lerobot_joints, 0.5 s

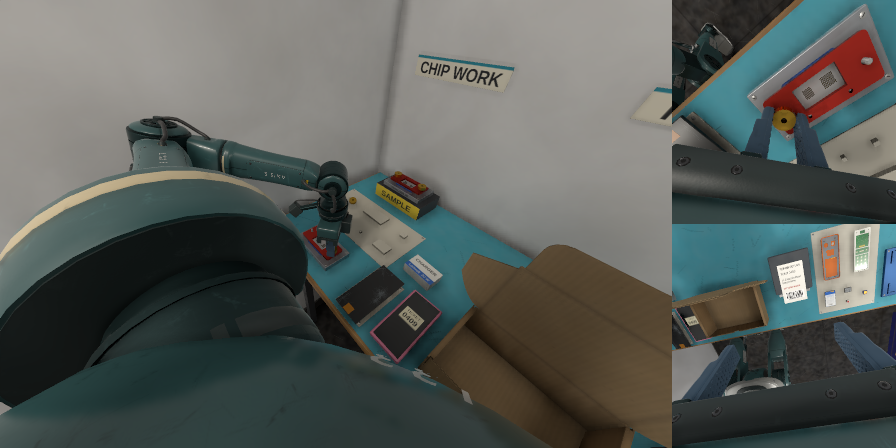R joints 156 47 -126 101 -47 101 -136, 372 -256 406, 0 0 -100, 0 -100 0, 110. L joints 23 88 -41 126 -103 78 -12, 312 376 46, -1 2 -100, 77 64 0, 25. Torso joints 371. Base. Head 52 44. Camera 80 65 502, 45 57 -69, 79 -62 0
{"right_j1.pos": 156.3, "right_j2.pos": 47.4, "right_j3.pos": -125.7, "right_j4.pos": 100.5, "right_j5.pos": -47.2, "right_j6.pos": 101.2, "right_j7.pos": -136.4, "right_grip.pos": 100, "left_j1.pos": 23.0, "left_j2.pos": 87.9, "left_j3.pos": -41.0, "left_j4.pos": 125.9, "left_j5.pos": -102.7, "left_j6.pos": 77.6, "left_j7.pos": -11.9, "left_grip.pos": 23, "t1.pos": 371.4, "forward.pos": 0.0, "left.pos": 0.0, "turn_left.pos": 0.0, "pan.pos": 51.9, "tilt.pos": 43.6}

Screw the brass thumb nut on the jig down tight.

{"right_j1.pos": 156.3, "right_j2.pos": 47.4, "right_j3.pos": -125.7, "right_j4.pos": 100.6, "right_j5.pos": -47.2, "right_j6.pos": 101.2, "right_j7.pos": -136.4, "right_grip.pos": 100, "left_j1.pos": 22.7, "left_j2.pos": 88.4, "left_j3.pos": -40.9, "left_j4.pos": 125.9, "left_j5.pos": -102.2, "left_j6.pos": 76.9, "left_j7.pos": -75.4, "left_grip.pos": 20, "t1.pos": 371.4, "forward.pos": -0.1, "left.pos": -0.1, "turn_left.pos": 0.0, "pan.pos": 51.8, "tilt.pos": 43.6}
